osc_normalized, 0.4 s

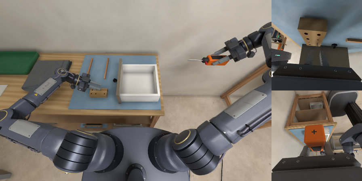R 505 -427 280, 0 69 -72, -100 0 0, 42. L 452 251 81, -1 -82 -57, 100 -1 0, 21. Base. Head 0 60. Camera 40 0 746, 50 0 -87, 0 -100 0

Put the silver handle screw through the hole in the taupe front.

[0.000, 0.000, 0.000, 0.000, 0.000, 0.000, 0.42, 0.000, 0.000, -0.116, 0.015, 0.002, -0.001, 0.62, 0.000, 0.000, 0.000, 0.000, 0.000]
